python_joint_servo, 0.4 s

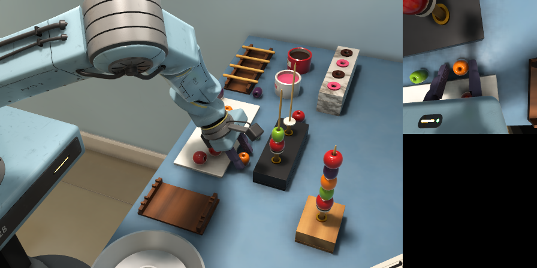R joints -12 64 41 112 -127 60 -65, 501 313 19, 48 0 -88, -1 -100 -1, 40. Torso joints 531. Camera 739 -334 740, -33 66 -68, 91 40 -5
arm.servo_j([-0.209, 1.108, 0.721, 1.950, -2.216, 1.048, -1.138])
arm.gripper.move(0.040)
torso.move(0.531)

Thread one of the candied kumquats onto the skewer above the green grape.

arm.gripper.move(0.024)
